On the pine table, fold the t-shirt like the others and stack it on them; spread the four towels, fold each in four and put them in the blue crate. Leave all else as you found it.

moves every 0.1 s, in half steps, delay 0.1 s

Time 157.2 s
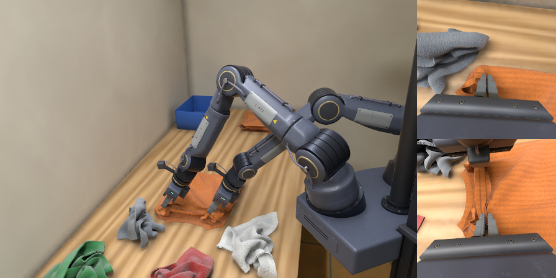C525 R491700521447584515527500596005e583602509 L448701533448584515527500596003e517582520

R502498497500500500490 L502496497500500500490
hold
L501498498
hold
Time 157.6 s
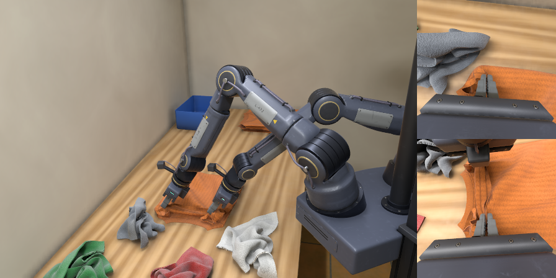C525 R491700521447584515527500596005e583602509 L448701532448584515527500596003e516582520

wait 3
R502498497 L503496499
R502490494503500499500 L500488496503500499500
R501480491506500499500 L498478492506500499500e494484480
R500468486508500498500 L497468486508500498500e488472464
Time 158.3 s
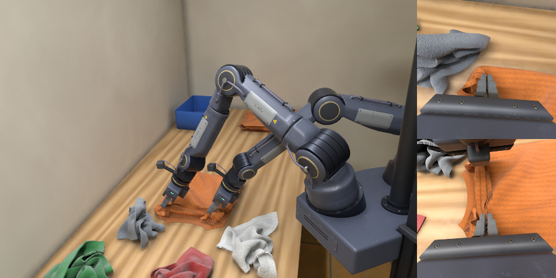C525 R490698519448584517527497596005e583601507 L447698531448584517527498596003e516580518

R501458484511500498500 L499458487511500498500e482464446
R503450485512500496500 L498452489514500497500e478456427
R503444488515500495500 L497446491515500495500
R506442494514500497500 L498442496512500496500
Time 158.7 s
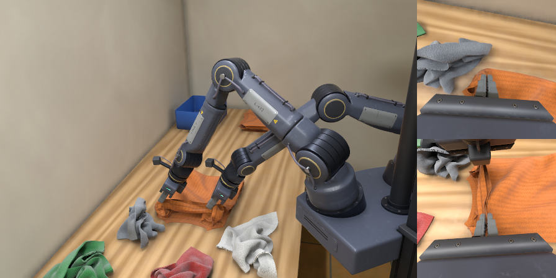C525 R490690517450583523527489596004e584595501 L446690529450583523527489596003e512572505

R507442497511500498500 L500440500512500496500
R509442504509500497500 L504442505511500498500
R508442505509500497500e511470498 L503442507511500498500
R512440508511502498500e513468499 L502440511511500498500
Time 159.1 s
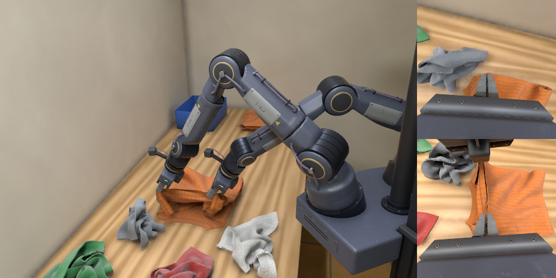C525 R491678517452582529526482595004e587588498 L446678530452582530527481595003e512564491

R512446510509502497500e513472499 L504444512508500498500
R510450511508500498500 L506450513508500498500
R510458511506500499500 L506458513
R510468511506500499500 L504468512506500499500
